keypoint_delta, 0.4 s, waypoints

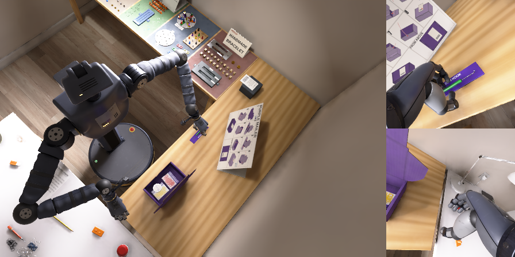R -219 1483 95, 0 100 1, 53 0 -85, 52, tips 14 13 125, 21 80 125, 3 80 125, -13 81 121, -28 83 109. L 210 1675 606, -1 100 -1, -77 0 64, 13, tips 17 -27 106, 17 -67 107, 6 -43 75, -9 -40 66, -21 -39 60. Base. Camera 1683, 10 93 35, 99 -10 0

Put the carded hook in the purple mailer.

R500500500502500496498500504t500500500m500500500r500501500l500501500 L500513499504501498497501504t500500501i500500501m500500500r499500500l499500500 B500500500
